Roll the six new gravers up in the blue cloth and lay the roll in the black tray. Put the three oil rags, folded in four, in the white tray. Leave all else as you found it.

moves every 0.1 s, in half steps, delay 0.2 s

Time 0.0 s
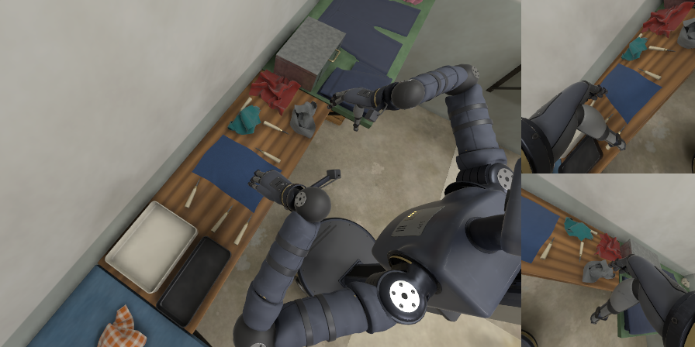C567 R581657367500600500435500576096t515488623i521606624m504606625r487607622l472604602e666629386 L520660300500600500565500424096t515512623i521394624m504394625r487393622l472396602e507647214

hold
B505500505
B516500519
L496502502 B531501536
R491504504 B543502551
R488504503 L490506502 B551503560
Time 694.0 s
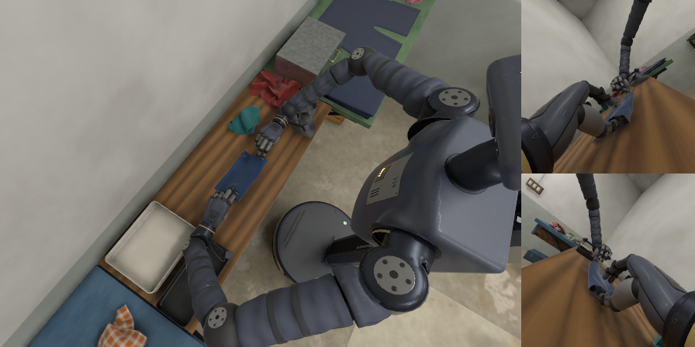C567 R515708352459567438463426444029t515525624i524569625m507569625r490540566l479539559e595639410 L488704309534563570472578443029t515475624i524431626m506431625r490460566l478461559e492637219

R490500487 L511500515
R493500490 L506500508
hold
hold
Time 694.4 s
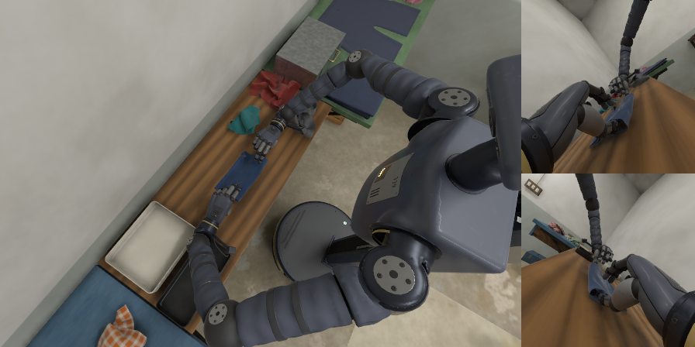C567 R513708349459567438463426444029t515525624i524569625m507569625r490540566l479539559e594640409 L490704311534563570472578443029t515475624i524431626m506431625r490460566l478461559e492637220

hold
hold
R499500498 L501498502
R498500496 L503498503
R498500494 L504500505
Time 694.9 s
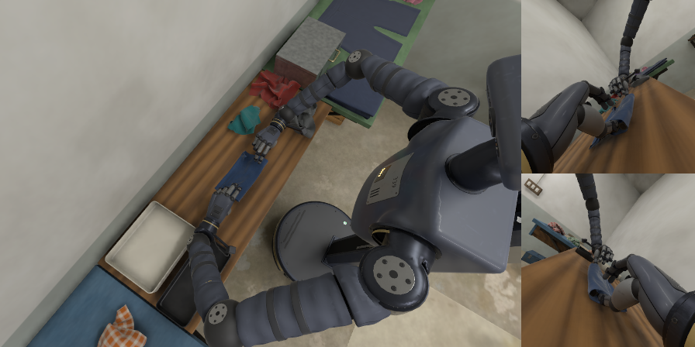C567 R513708349459567438463426444029t515525624i524569625m507569625r490540566l479539559e594640409 L490704312534563570472578443029t515475624i524431626m506431625r490460566l478461559e492637220

R498500494 L502500506
R498500494 L503500507
R497500493 L505500507
R497498493 L505500507
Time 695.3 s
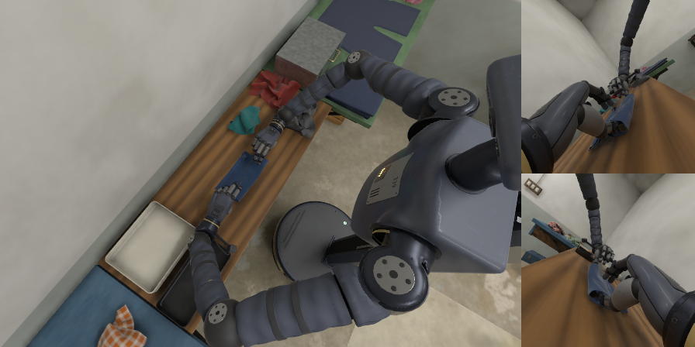C567 R512708348459567438463426444029t515525624i524569625m507569625r490540566l479539559e593641409 L491704313534563570472578443029t515475624i524431626m506431625r490460566l478461559e492638220

R498498494 L504500505
R497500497 L503500503
R497500497 L503500503
hold
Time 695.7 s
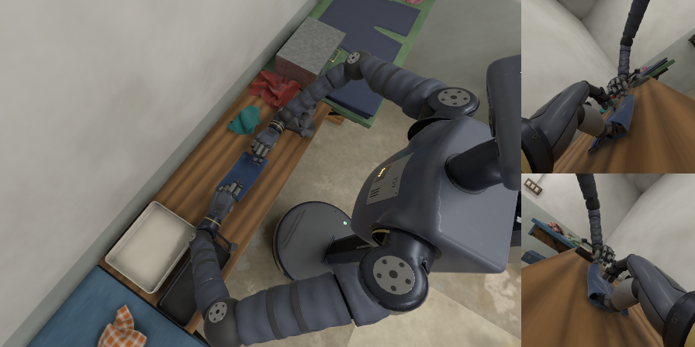C567 R511708347459567438463426444029t515525624i524569625m507569625r490540566l479539559e592641408 L492704314534563570472578443029t514475624i524431626m506431625r490460566l478461559e492638220

hold
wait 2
R500498500t500502500i500498500m500498500 L500498500t501499500i500501500m500501500
R501494502t501505499i500499500m500498499 L497496499t501494499i500503499m500503499r500500499
R502492504t500503500i500498500m500497500 L497494499t500496500i500504500m500504500r500499500
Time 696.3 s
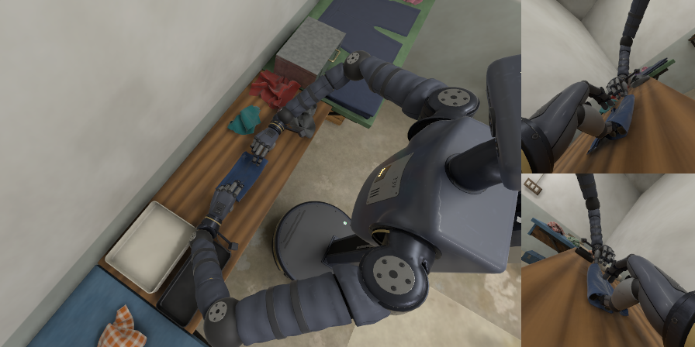C567 R511707347459567438463426444029t515525624i524568625m507569625r490540566l479539559e592641408 L492704314534563570472578443029t515475624i524431626m506431625r490460566l478461559e492638221

R502494504t500503500m500499500 L497496499t500495499i500503499m500502499
R500496504t501508498i499496499m499496499r500500498l500500499 L499498498t501490498i499505499m500505499r500500498l501500498
Rt500503500i500496500m500495500r500500501l500500501 L498500496t500497500i500504500m500505500r500501500l501500500
R500498504t500502501r500500501 L497500497i500502501m500503501r500500501
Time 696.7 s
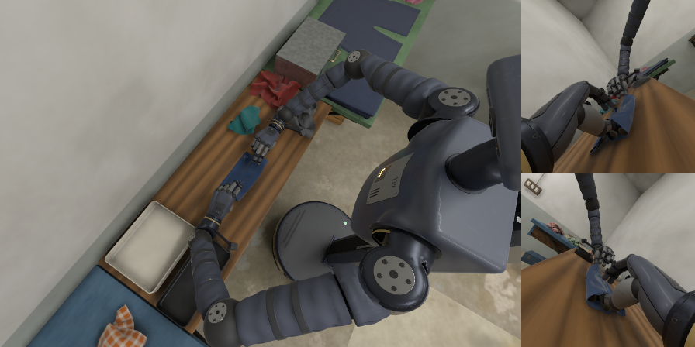C567 R511706347459567438463426444021t515530624i523566625m506566625r490540565l478539559e593640409 L491703314534563570472578443018t515468623i523436625m506435624r490459565l478461559e492637220

R502498504i501494501m500497501r500500501 L497500497t499501501i501502501m500503501
R502500504t500502500i500496500m500496500 L499502498t500498500i500504500m500505500
R502500504t500505500i500495500m500495500 L499502498i500505500m500505500
R503502503t500505500i500495500m500495500 L499502498t500497500i500505500m500505500
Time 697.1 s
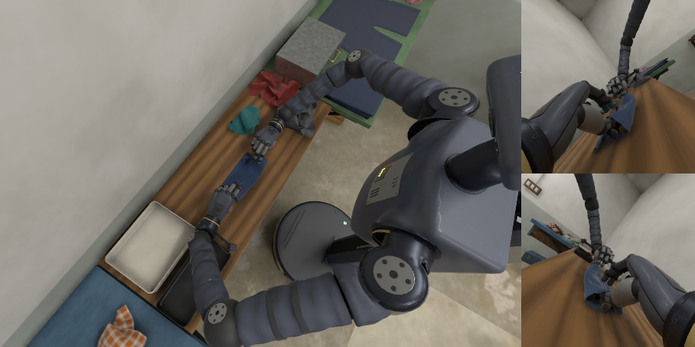C567 R511706348459567438463426444013t515532625i524560625m506561625r490540566l478539560e593640409 L491704313534563570472578443012t515466624i524439625m506440625r490460566l479461559e492637220

Rt500504500m500495500 L499500498t500497501i500505500m500505500
Rt500505500i500495500m500495500 Li500506500m500505500
Rt500505500i500494500m500495500 Lt500496500i500506500m500505500
Rt500505500i500494500m500495500 Lt500494500i500506500m500505500
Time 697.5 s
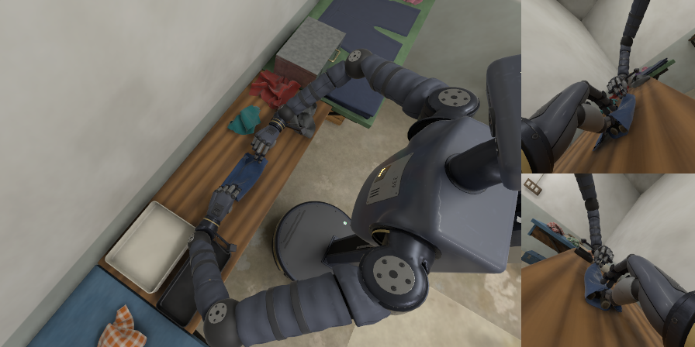C567 R512706348459567438463426444000t515538625i524554626m506553625r490540566l478539560e593640409 L491704313534563570472578443001t515463625i524447626m506447626r490460566l479461559e492637220

Rt500506500i500494499m500495500 Lt500494500i500506499m500506500
Rt500507499i499495498m500494499 Lt500493500
Rt500507499i499497499m500497499 Lt500493499i499503499m500503498
Rt501514495i497493497m499493496r500500499l501500498 Lt501485495i497506498m499508496r500500498l500500499
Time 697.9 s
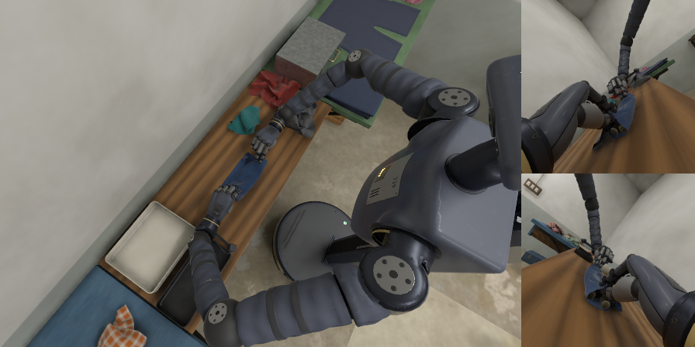C567 R512706348459567438463426444000t515539626i525550626m507551627r490540566l478539560e593640409 L491704313534563570472578443000t515462626i525451625m507450627r490460566l479461559e492637220

Rt502522491i496489496m498489494r500500497 Lt502477491i496511496m498512493r500500497l500500497
Rt502527488i495486494m498486492l501500497 Lt503472487i495514494m498515491
Rr500500497 Lt503472488m498514492r500500497l501500497
Rr500500497l500500497 Lr500500497
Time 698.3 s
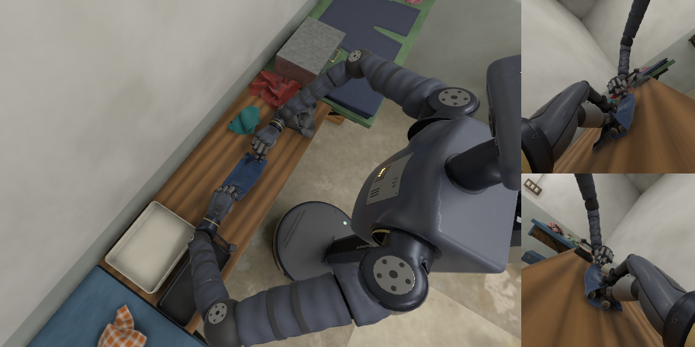C567 R512706348459567438463426444000t515540625i524549625m505551626r490540564l479540558e593640409 L491704313534563570472578443000t515460625i524451625m505450627r490460564l479461557e492637220

Rr500500497 Ll501499498
Rr500500497l500500498 Lr500500497l500499498
Rr500500497l500501498 Ll500500498
Rl500501498 Lr500499497l500500498
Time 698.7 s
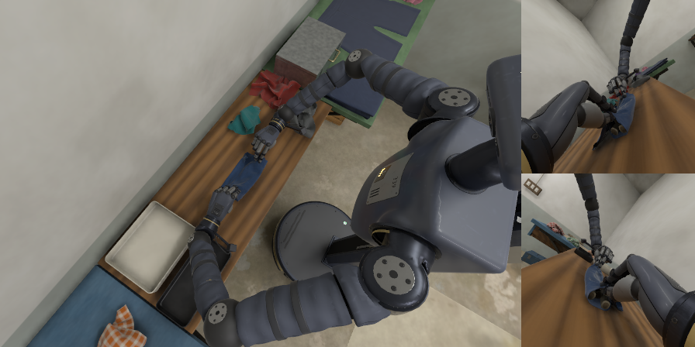C567 R512706348459567438463426444000t514540625i522550625m504550626r490540560l479540555e593640409 L491704313534563570472578443000t515460625i523451625m508451627r490460561l479460554e492637220

Rr500501498l500501498 Lr500499497l500499498
Rr500501498l500501498
Lr500499498l500499499
Rr499501499 Ll500499499
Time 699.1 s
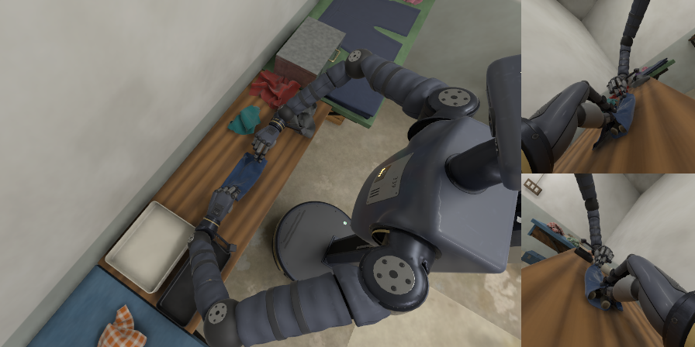C567 R512706348459567438463426444000t514540625i522550625m504550626r490541557l478541552e593640409 L491704313534563570472578443000t515460625i523451625m508451627r490459557l479459552e492637220

Rl500501499 Lr500499499
Rr500502499 Lr499499499
hold
hold
Lr500499500
Rr499501500
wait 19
R500494500 L500496500
R500490500 L500492500
R501486502 L499486498498502501500
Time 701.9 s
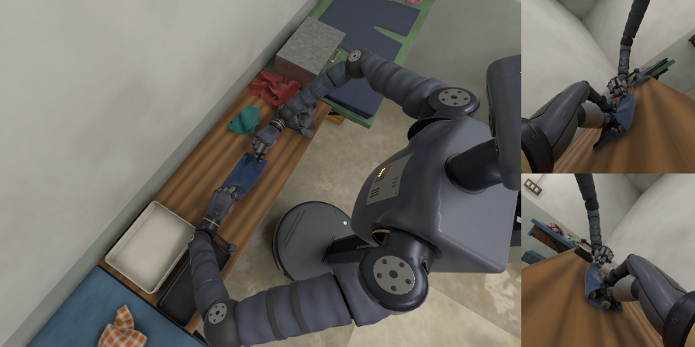C567 R512706348459567438463426444000t514540625i522550625m504550626r490543556l478542551e593639409 L491704313534563570472578443000t515460625i523451625m508451627r490457556l478458551e492637220

R503482501502500499500 L501484497496502502500
R502480499 L502482499496500502500
R500478500 L500482500496498502500e495478493
R501480502500502500500 L500482500
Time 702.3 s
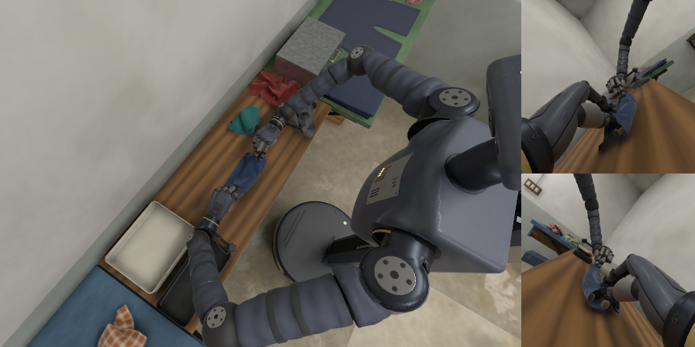C567 R512702349459568439463426443000t514540625i522550625m504550626r490543556l478542551e594637411 L491700313534565568471576442000t515460625i523451625m508451627r490457556l478458551e492634218

R501482502 L499484498498500501500
R502484499 L499488498
R500490500502500499500 L500492500498502501500
R500496500 L502496499
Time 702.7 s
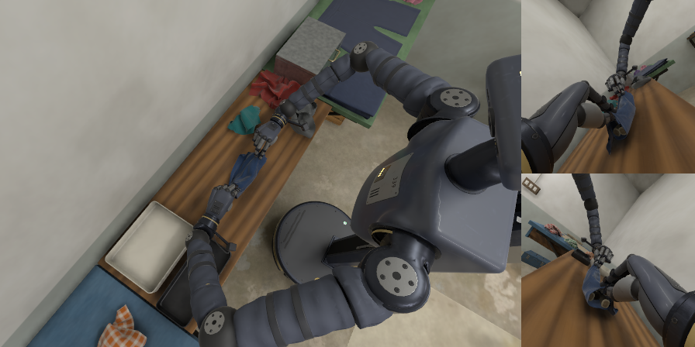C567 R512698349459568439463427443000t514540625i522550625m504550626r490543556l478542551e596634412 L490697312533566567471575441000t515460625i523451625m508450627r490457556l478458551e491631217

R501498502
hold
hold
hold
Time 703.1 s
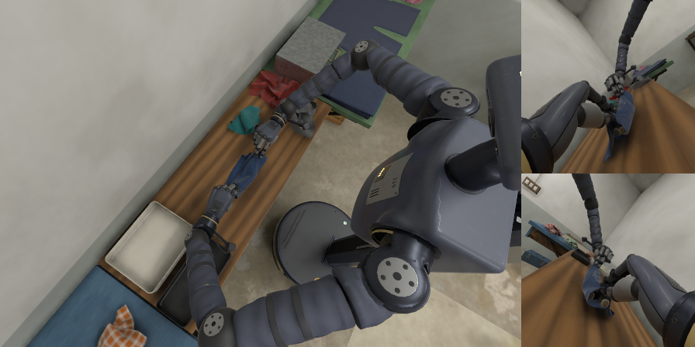C567 R512698349459568440462427443000t514540625i522550625m504550626r490543556l478542551e596634413 L491697312533567567470575440000t515460625i523451625m508450627r490457556l478458551e491630217

hold
hold
hold
hold
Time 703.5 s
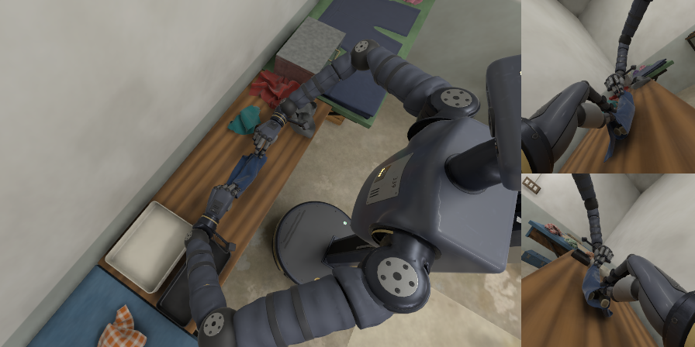C567 R512698349459568440462427443000t514540625i522550625m504550626r490543556l478542551e596634413 L491697312533567567470575440000t515460625i523451625m508450627r490457556l478458551e491630217

L500498500
hold
R500498500 L500498500
R502484499e500484504 L499486498498498501500
R501468497502500499500 L499470498496498502500
R501460497506500498500 L498460496497500503500
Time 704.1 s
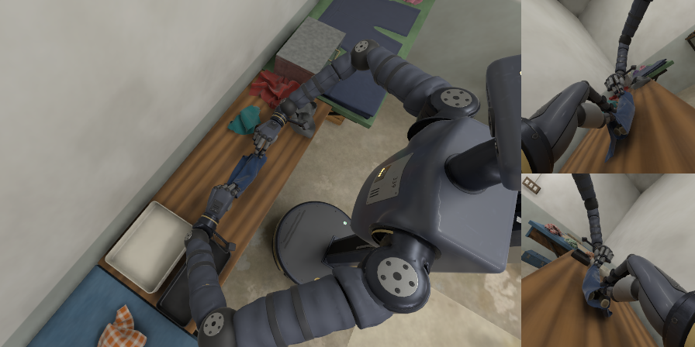C567 R512696349459568440462427443000t514540625i522550625m504550626r490543556l478542551e596632413 L490696312533567567471574440000t515460625i523451625m508450627r490457556l478458551e491629216

R502458495505502496500 L497458493494502502500
R502462488503504497500 L493462490494502502500
R502468480504508498500 L489468485494504502500
R504474470504512498500 L485474480494508502500
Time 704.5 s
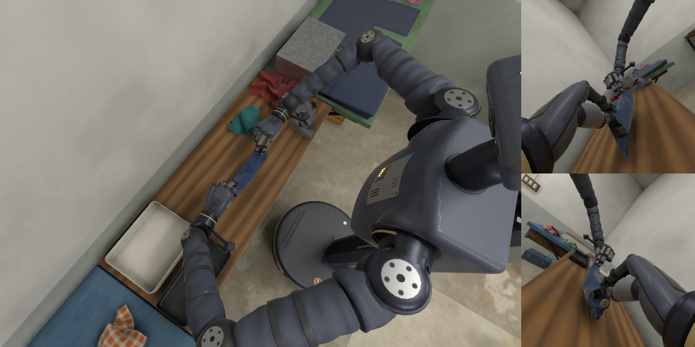C567 R512688347460571443460430441000t514540625i522550625m504550626r490543556l478542551e598626415 L489687311532570564469571437000t515460625i523451625m508450627r490457556l478458551e491623212

R506476463501516497500 L483478477496512502500
R506482458501518497500 L484482478496512502500
R506488458502518499500 L482488479495512504500
R504492459502518499500 L482492479495512504500
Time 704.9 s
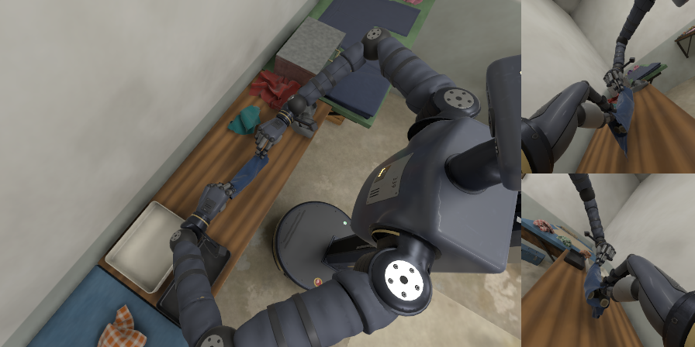C567 R513683340455573449452432445000t514540625i522550626m504550626r490543556l478542551e603628417 L486682306535573559463569438000t515460625i523451625m508450627r490457556l478458551e491618211

R504494459502518499500 L483494481496512502500
R503496457500518500500 L481494482496514502500
R503496457500518500500 L481496482496514502500
R503498457500518500500 L481498482497514503500
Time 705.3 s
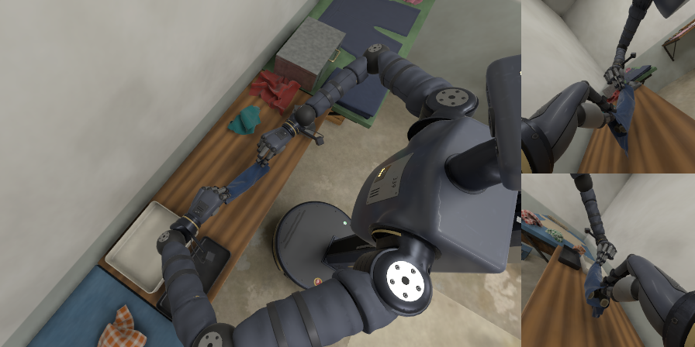C567 R514682331449574456444433451000t514540625i522550626m504550626r490543556l478542551e611645413 L482681301539575553456566440000t515460625i523451625m508450627r490457556l478458551e490617214

R502498458501520502500 L481500482497514503500e498506512
R501500456501522502500 L483498481496514502500
R501500452500522500500 L482500479496514502500
R500498450500522500500 L481498480497516503500
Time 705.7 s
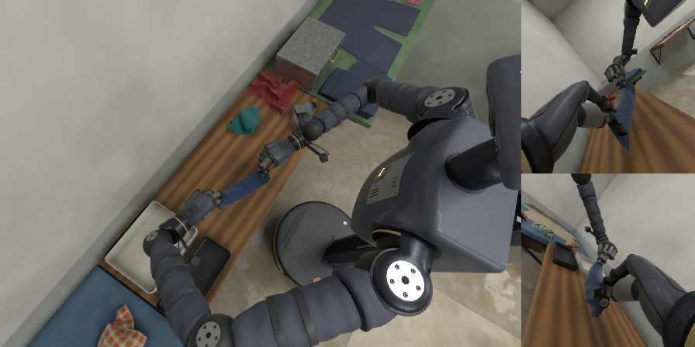C567 R514682321443574465437433460000t514540625i522550626m504550626r490543556l478542551e618669398 L479681297543577547448564443000t515460625i523451625m508450627r490457556l478458551e489618217

R499498452501522502500 L484500483497516503500
R501500461501518502500 L486500487499512503500
R501500471500512500500 L491498489498508501500
R500498485498508501500 L496498495
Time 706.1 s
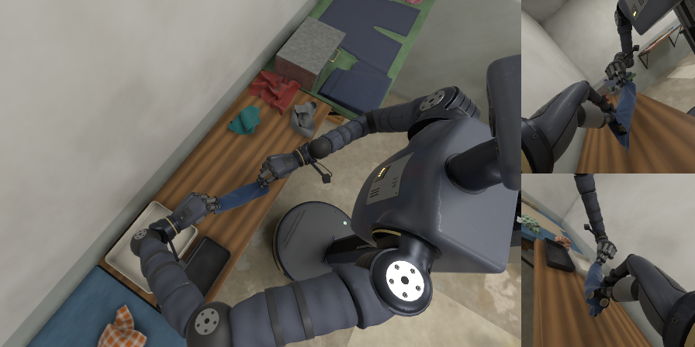C567 R514682312439574474432433470000t514540625i522550626m504550626r490543556l478542551e622684377 L475681293546578541441562448000t515460625i523451625m508450627r490457556l478458551e488618222

hold
hold
hold
hold
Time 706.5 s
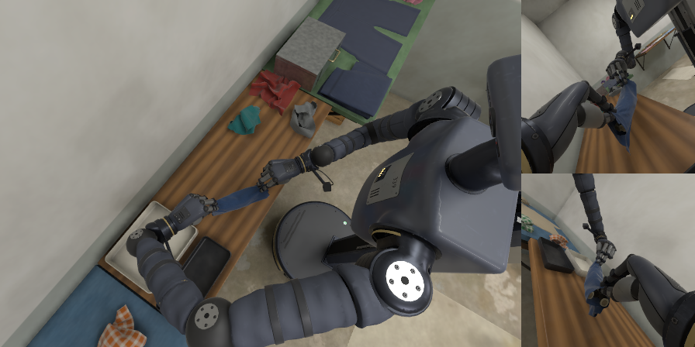C567 R514682310437574476431433473000t514540625i522550626m504550626r490543556l478542551e623687372 L474681292547579540440562449000t515460625i523451625m508450627r490457556l478458551e487619223

hold
hold
hold
hold
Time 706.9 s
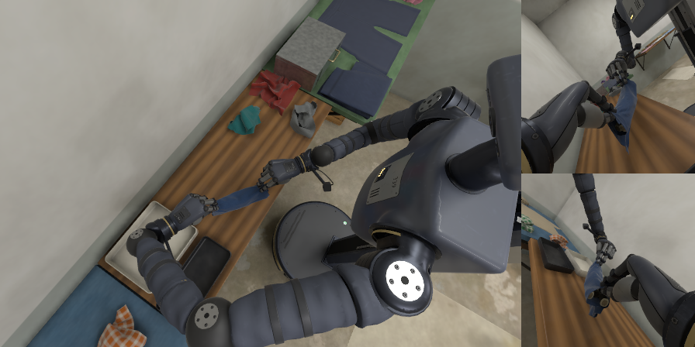C567 R514682310437574475431433473000t514540625i522550626m504550626r490543556l478542551e623687372 L474681292547579540440562449000t515460625i523451625m508450627r490457556l478458551e487619223

hold
hold
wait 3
B502500504
B506500514
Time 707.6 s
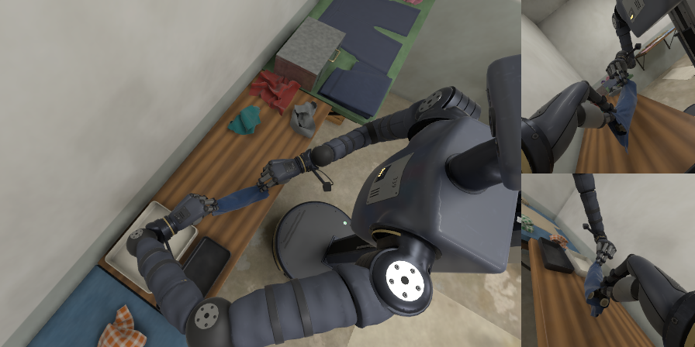C567 R514682310437574475431433473000t514540625i522550626m504550626r490543556l478542551e623687372 L474681292547579540440562449000t515460625i523451625m508450627r490457556l478458551e487618223

B512500528
L497502497 B518501541
B523501553
R497500497 B527502562
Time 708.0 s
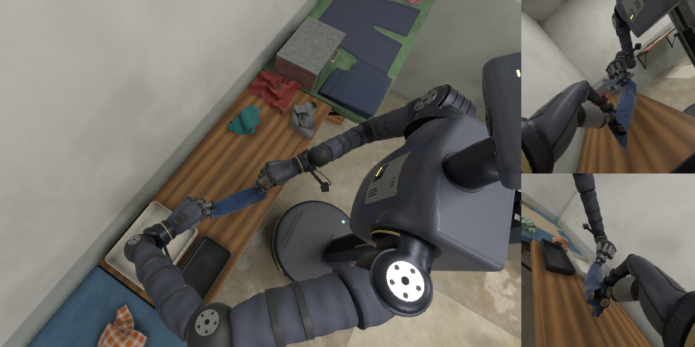C567 R508681305439574471433433468000t514540625i522550626m504550626r490543556l478542551e612687375 L470680284544579543444561444000t515460625i523451625m508450627r490457556l478458551e488618216

R499500498502498499500 L499500498 B530502569
B532502573
R502500499500500500500 L501500497 B533503575
B533503575
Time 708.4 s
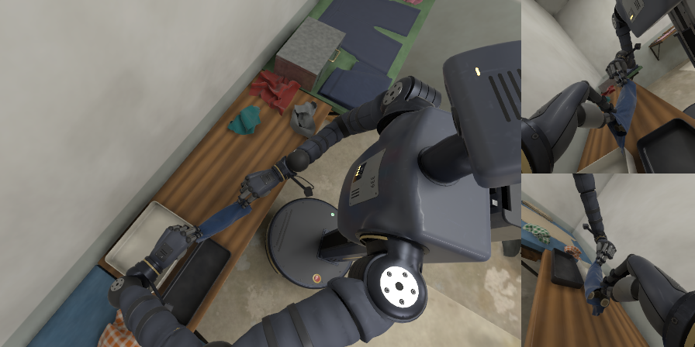C567 R493682289447574460441433454000t514540625i522550626m504550626r490543556l478542551e581686380 L460681261534579551456562434000t515460625i523451625m508450627r490457556l478458551e492619198

R501498497 L501498497 B531502569
B528502561
L501498502 B524502554
L501498502 B519501544
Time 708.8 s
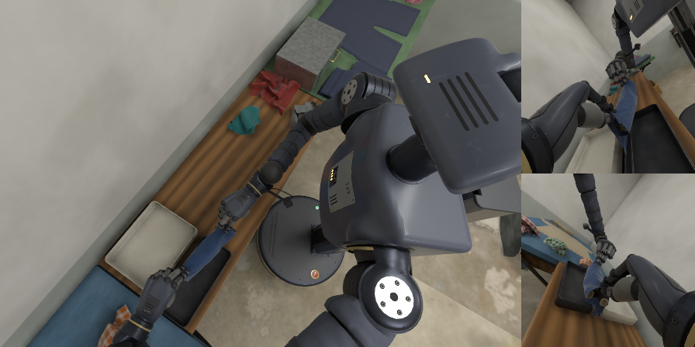C567 R483682272455574450451433444000t514540625i522550625m504550626r490543556l478542551e549687376 L456681238524579557470562427000t516460626i523450625m508450627r490457556l478458551e500618180

B514501530
R503498503 L502498504 B508501517
R502498506
hold
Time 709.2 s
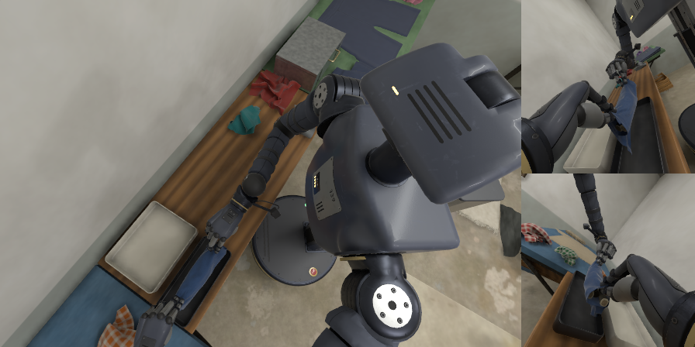C567 R478682259462574445458433438000t514540625i522550625m504550626r490543556l478542551e533687372 L455681223517579559479562424000t516460626i523450625m508450627r490457556l478458551e505619173

hold
R500500500
hold
hold
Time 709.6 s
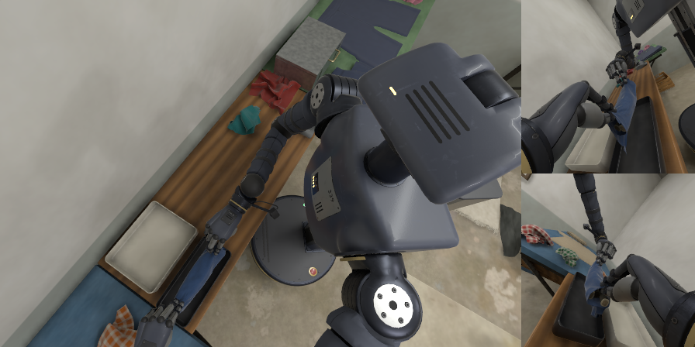C567 R478681260462574445459433438000t514540625i522550625m504550626r490543556l478542551e534686373 L456681223517579559479562424000t516460626i523450625m508450627r490457556l478458551e505619173

L501498502
hold
hold
hold
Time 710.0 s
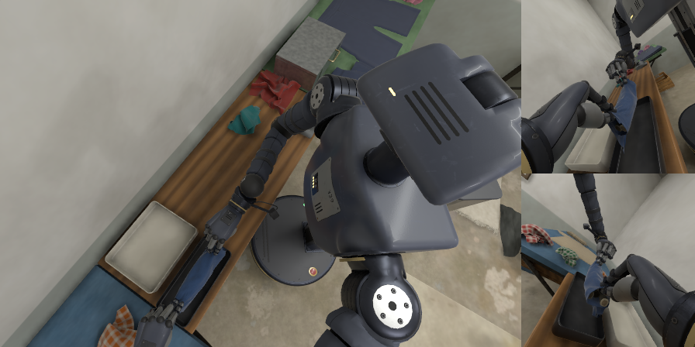C567 R478682260462574445458433438000t514540625i522550625m504550626r490543556l478542551e534686373 L455681223517579559479562424000t516460626i523450625m508450627r490457556l478458551e505619173

hold
hold
hold
hold
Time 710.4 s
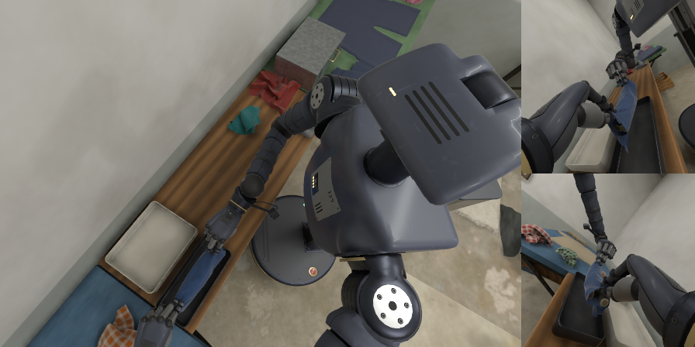C567 R478682260462574445458433438000t514540625i522550625m504550626r490543556l478542551e534687373 L455681223517579559479562424000t516460626i523450625m508450627r490457556l478458551e505619173

hold
hold
R502502495 L504502494500498500500
R503506488502500499500 L506506489498496501500
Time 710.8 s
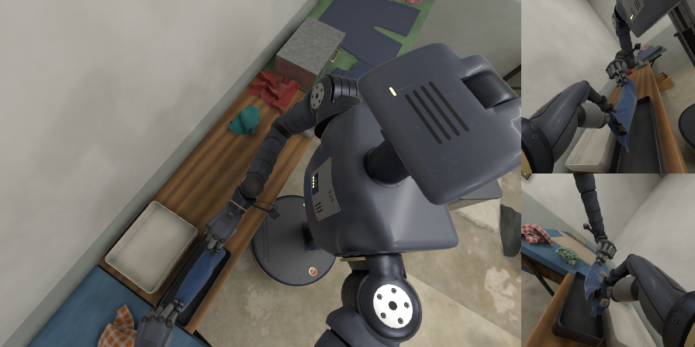C567 R478682260462574445458433438000t514540625i522550625m504550626r490543556l478542551e534687373 L455681223517579559479562424000t516460626i523450625m508450627r490457556l478458551e505619173

R506508482 L507510482498496501500
R507510480501500497500 L508512479498496501500
R506514482 L507516482498496501500
R504514485 L507516486
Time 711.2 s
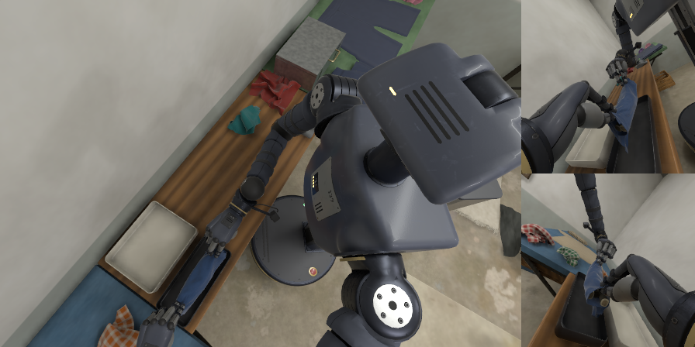C567 R479683257463575445458434438000t514540625i522550625m504550626r490543556l478542551e534688369 L457682220515579559481561423000t516460626i523450625m508450627r490457556l478458551e507619171

R506516489 L505516487
R507520491 L506518489
R504520494 L504520494
R501518497 L501520497
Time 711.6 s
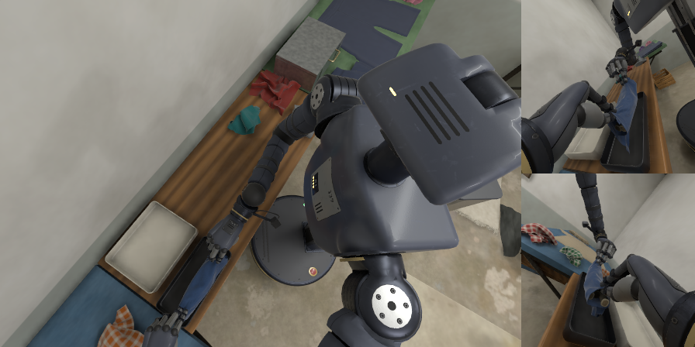C567 R480687254463575446457434438000t514540625i522550625m504550626r490543556l478542551e537689366 L458686217514580559482560422000t516461626i523450625m508450627r490457556l478458551e508621170

R496518502 L494518502
R492518506 L490518507
R488518507 L488518507
R487516510 L488516507
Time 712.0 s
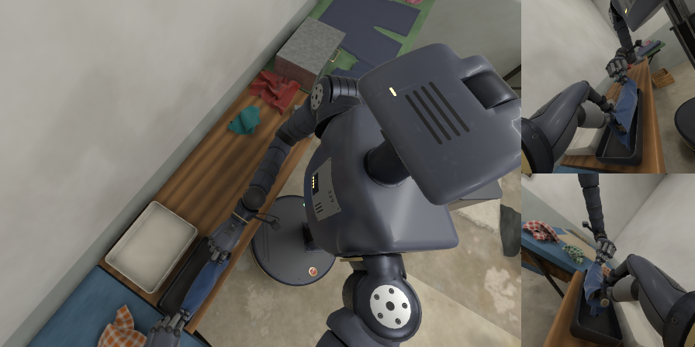C567 R480691253463575446457434438000t514540625i522550625m504550626r490543556l478542551e538689367 L458691216514580559482560422000t516461626i523450625m508450627r490457556l478458551e506624173

R487516510 L487514510
R485516511 L487514510
R484512509 L487514510
R484512509 L484514509
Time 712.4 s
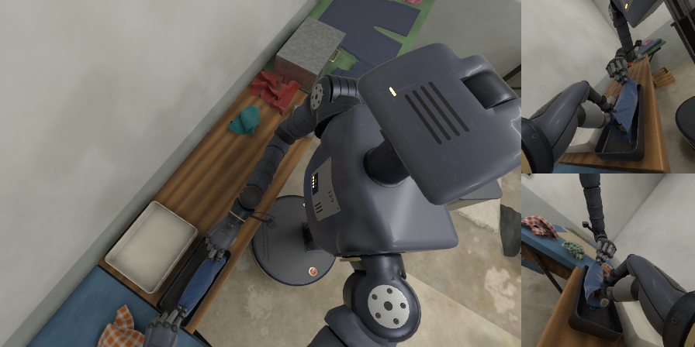C567 R477695255463575446457434438000t514540625i522550625m504550626r490543556l478542551e536689369 L455694218514580559482560422000t516461626i523450625m508450627r490457556l478458551e503628177

R487514510 L484514509
R487514510 L486514508
R485514511 L486512508
R484512509 L485514511
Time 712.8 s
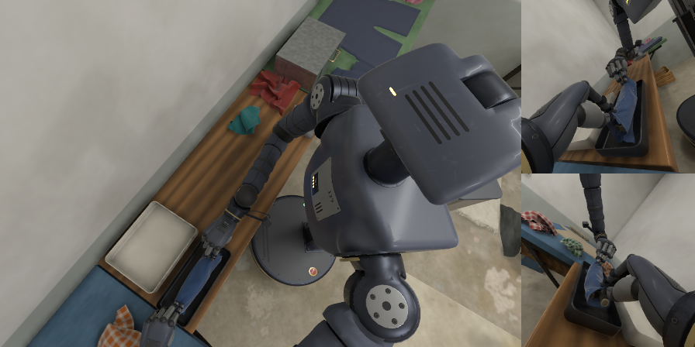C567 R473699257463575446457434438000t514540625i522550625m504550626r490543556l478542551e535688371 L451698220514580559482560422000t516461626i523450625m508450627r490457556l478458551e500632181

R486514508 L485516511
R488516507 L486516508
R490518507 L490518507
R492516506 L492516506
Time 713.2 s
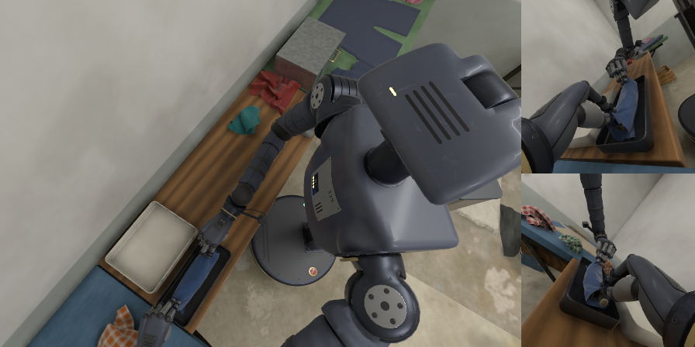C567 R470702259463575446457434438000t514540625i522550625m504550626r490543556l478542551e533687372 L448701222514580559482560422000t516461626i523450625m508450627r490457556l478458551e496637188

R495510504 L495510504
hold
hold
hold
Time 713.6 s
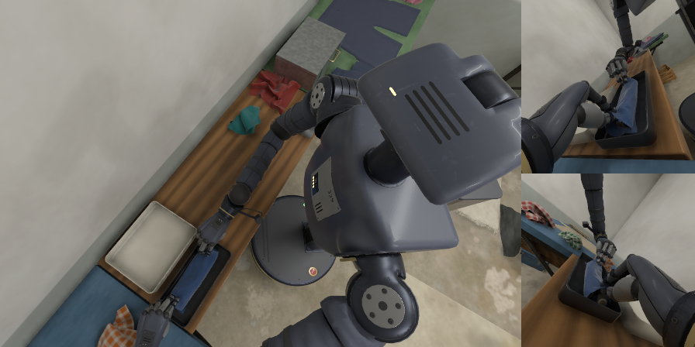C567 R468704260463575446457434438000t514540625i522550625m504550626r490543556l478542551e533686372 L446704223514580559482560422000t516461626i523450625m508450627r490457556l478458551e495640191

R499500498t504524490i498488495m501489494l501499501 L503502501t502475490i497512495m497512493
R498500494t503515494i500494497m501495496r500500503l500500502 L505504502t501484494i499506498m498506496r500500503l500501501
R497498493t501500498i501505500m501505498r501496506l501497505 L506502504t500500498i500496499m500494498r500504506l500501505
R499496492t500500499i501504500m499503499r500497509l501498504 Lt500500499i500496500m502495499r500503509l501502505
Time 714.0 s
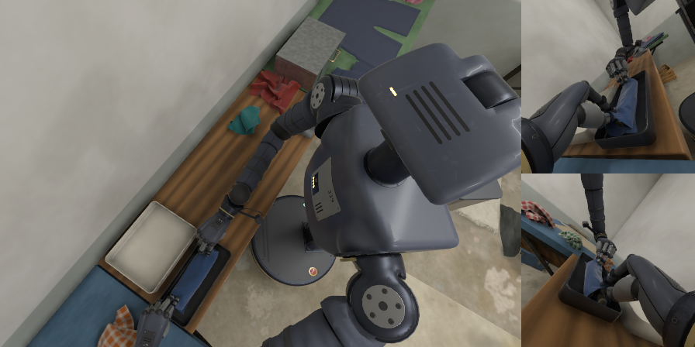C567 R468704260463575446457434438000t515540625i523550626m507550626r490543556l478542551e532687372 L447704224514580559482560422000t515460625i523451625m504451626r490457556l478458551e496639191

R499496494t500491500i500514501m500511500r500498506l500499503 L503498503t500509499i500487500m501488499
R498496496t500490500i500512499m500510500r500500504l500500502 L502496504t500510500i500487500m500489500r500499503l500500502
Rt500493500i500507499m500507500 L501496502t500507500i500492500m500493500r500500502l500500502
Rt500498500i500500499m500501500l500500502 Lt500502500i500499500m500499500r500500501
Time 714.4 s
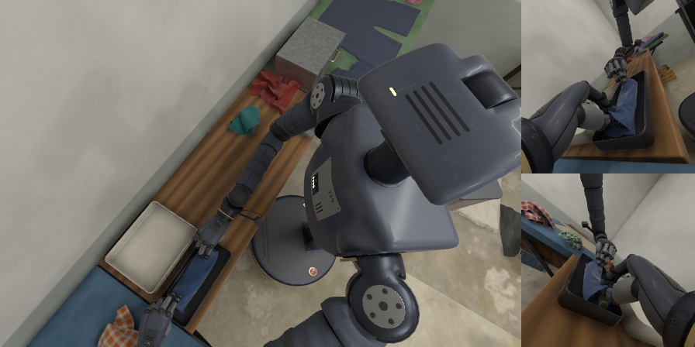C567 R468704258463575446457434438008t515536624i524559626m506558625r490540565l478540556e532687371 L448704224514580559482560422007t515464624i524442626m507442625r490460565l479460556e496638189

Ll500500502
Rt500501500l500500502
Ri500499501 Li500501500
Ll501501501
R501500502l501499501
R502500504 L500500496
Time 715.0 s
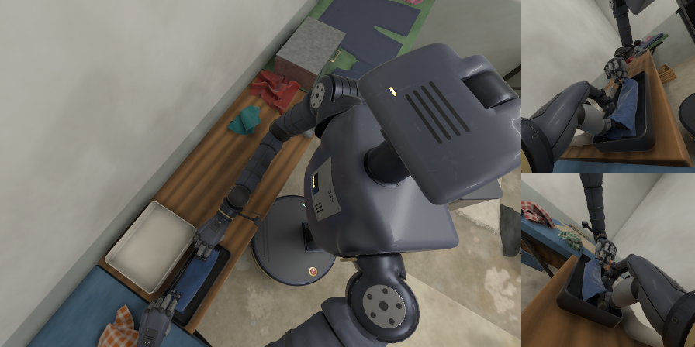C567 R468704258463575446457434438015t515532624i524562625m506562625r490540566l478540559e532687370 L448704224514580559482560422015t515468624i524438625m507438625r490460566l478460559e496638189

R505498507 L499498492500498500500
R507496510 L498498490
R507496512 L496496486500498500500
R507498512 L496496486500496500500
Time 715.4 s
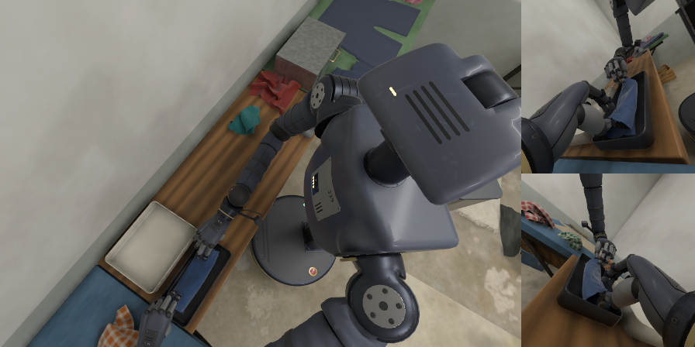C567 R469703259463575446457434438014t515532624i524561626m506562625r490540566l479539560e533687372 L447704223513580559482560422015t515468624i524439625m507438625r490460566l479461560e496638189

R507498512 L497496488
R507494512500502500500 L499496487500496500500
R507494510 L499496487500496500500
R506496508 L497496488
